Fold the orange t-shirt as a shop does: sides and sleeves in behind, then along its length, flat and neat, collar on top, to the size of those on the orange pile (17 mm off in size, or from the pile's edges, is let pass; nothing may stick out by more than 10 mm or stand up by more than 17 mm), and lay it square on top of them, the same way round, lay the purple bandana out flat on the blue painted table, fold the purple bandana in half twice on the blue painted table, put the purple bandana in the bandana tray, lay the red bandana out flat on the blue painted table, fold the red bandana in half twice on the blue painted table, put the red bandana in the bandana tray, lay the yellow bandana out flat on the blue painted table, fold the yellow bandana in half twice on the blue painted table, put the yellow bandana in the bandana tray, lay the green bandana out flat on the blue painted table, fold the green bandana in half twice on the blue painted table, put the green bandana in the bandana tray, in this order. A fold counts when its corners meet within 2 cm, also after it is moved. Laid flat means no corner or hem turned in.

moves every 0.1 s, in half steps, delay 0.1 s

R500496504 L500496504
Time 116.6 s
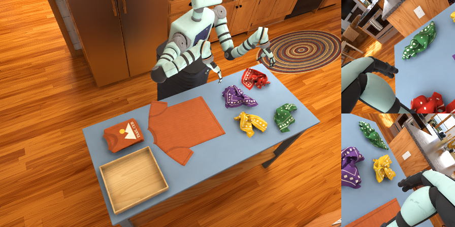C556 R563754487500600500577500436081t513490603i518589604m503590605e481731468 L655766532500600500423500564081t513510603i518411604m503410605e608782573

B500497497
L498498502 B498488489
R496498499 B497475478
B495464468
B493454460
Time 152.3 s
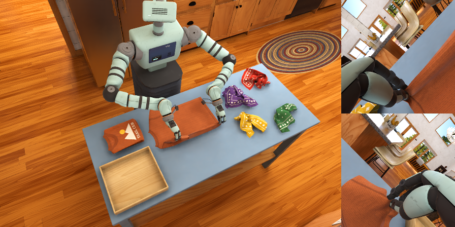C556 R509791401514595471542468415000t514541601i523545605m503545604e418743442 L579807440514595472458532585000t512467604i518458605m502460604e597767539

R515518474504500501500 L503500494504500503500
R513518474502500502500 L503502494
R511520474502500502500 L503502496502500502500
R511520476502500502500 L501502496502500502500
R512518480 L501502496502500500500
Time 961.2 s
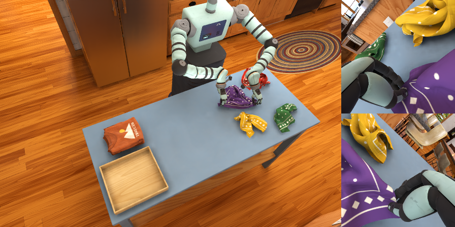C556 R585804477500600500519500402000t514536602i518548604m503548604e510737489 L645814486500600500436500577000t513464602i517451604m504451604e670753566

R498484502 L493466511
R498484500 L494468513502502500500
R496480502 L494466515
R495476505500498500500 L490464517
R495474507 L488462520500502500500
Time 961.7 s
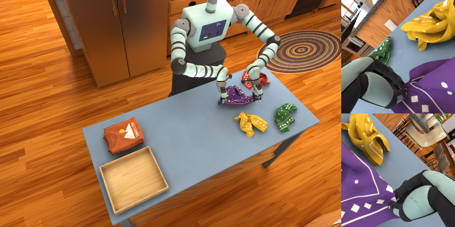C556 R584800477500600500520500402000t514536602i518548604m503548604e509734488 L643805490500600500437500578000t513464602i517451604m504451604e673749567

R493470507500498500500e496476499 L489460524
R489466509 L487458528500502500500
R490462513500498502500 L487454528500502500500
R488458514500498502500 L486452530500502500500
R486458514500498500500 L484452532502502500500e511466505
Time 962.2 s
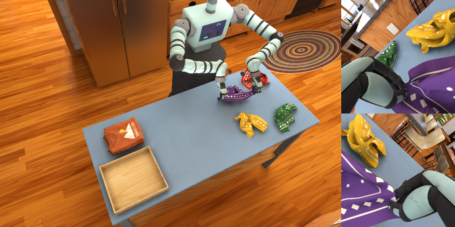C556 R582791479500600500522500402000t514536602i518548604m503548604e506728488 L640794496500600500439500579000t513464602i517451604m504451604e676744570

R486456514500496500500 L484452532502502500500
R486454516 L484452530500502500500
R486454516500498500500 L486450530500502500500
R488454516500498500500 L486450532502504500500
R488456516500498500500 L486452530
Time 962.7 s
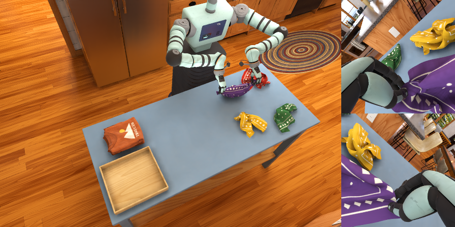C556 R578780483500600500524500403000t514536602i518548604m503548604e501720489 L636781504500600500441500580000t513464602i517451604m504451604e679734571

R488456516500498500500 L485454528500502500500
R490456515500498500500 L487456524500502500500
R490458513500498502500 L489456522
R490460513500498500500 L491456521500502500500
R492460513498498500500 L490458519
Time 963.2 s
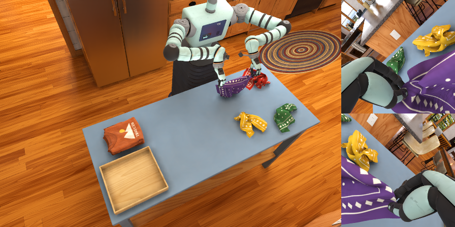C556 R575768487500600500526500404000t514536602i518548604m503548604e498712491 L633769511500600500442501582000t513464602i517451604m504451604e681725573

R492458515498498500500 L490456517
R492456515 L490454519498502498500
R492454513498500498500 L490454519
R492454515496498499500 L490454519498500498500
R490452515 L490452517498500498500
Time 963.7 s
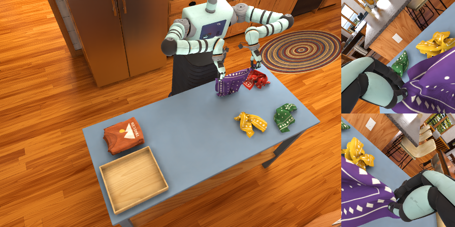C556 R573757490501600497528497404000t514536602i518548604m503548604e495704493 L630757516501600498444502583000t513464602i517451604m504451604e681715574

R490454515498500500500 L490452517498502498500
R492454513496500500500 L490454517498502498500
R492454513 L492454517
R494456515498498500500 L492456515498500498500e495476505
R494458515498498498500 L492458515t501492497i500507498
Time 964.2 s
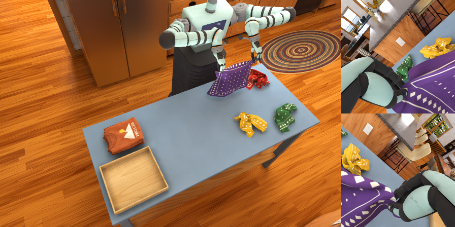C556 R571745493501600495528495404000t514536602i518548604m503548604e492696497 L628745520503600496444505583000t513464602i517451604m504451603e680704577

R492460513 L494462515498502498500
R493462511498500500500 L494464513m500502500
R495466511496500500500 L493466511t501491497
R495470511 L493470511498500498500
R495474509 L495476511i500508497m500503499
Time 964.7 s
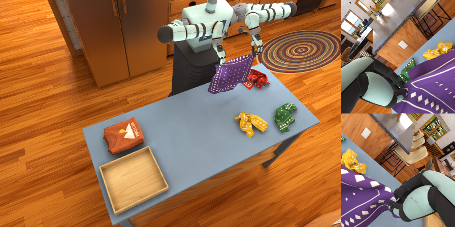C556 R569735496502600492529492405000t514536602i518548604m503548604e489691501 L626736523504600494445507583000t514464602i517452604m504452604e678698579

R495480507500498500500 L497480506t501490496
R497486506 L497486504
R499490504 L499490504
R500492502498500498500
R500496502
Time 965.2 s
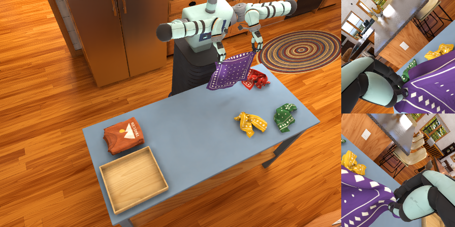C556 R568732497502600492530492405000t514536602i518548604m503548604e488689502 L625732524505600493445508583000t514464603i517451604m504452604e677694581

R498498502500500500500 L498496502
hold
hold
hold
hold
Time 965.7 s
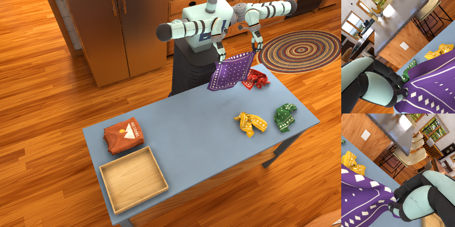C556 R568731497502600492530491405000t514536602i518548604m503548604e488689502 L625732524504600493445508583000t514464603i517451604m504452604e677694581

hold
hold
hold
hold
hold
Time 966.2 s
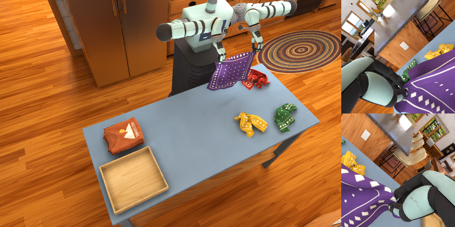C556 R568731497502600492530491405000t514536602i518548604m503548604e488689502 L625732524504600493445508583000t514464603i517451604m504452604e677694581

hold
hold
hold
hold
hold
hold
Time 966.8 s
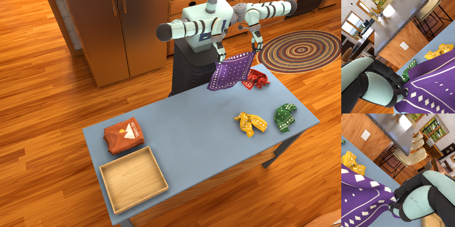C556 R568731497502600492530491405000t514536602i518548604m503548604e488689502 L625732524504600493445508583000t514464603i517451604m504452604e677694581

hold
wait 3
B500494500
B499484500
B499473500
L484496498500502498500 B499463499
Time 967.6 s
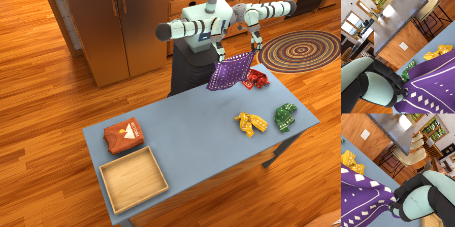C556 R567731496502600491530491405000t514536602i518548604m503548604e485689501 L624732524504600493445508583000t514464603i517451604m504452604e674694579

B498453499
L490496497 B498446499
B498441499
R502496504 B498437499
B497435500
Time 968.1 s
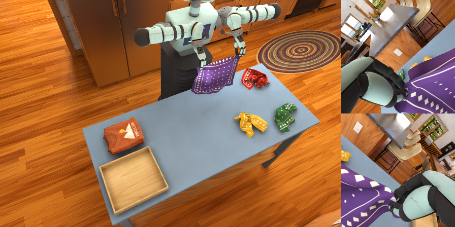C556 R537731484502600492530491405000t514536602i518548604m503548604e460689491 L595732511504600493446508584000t514464603i517451604m504452604e650694568

B497435500
B498438499
B498442499
B498449499
B498457499
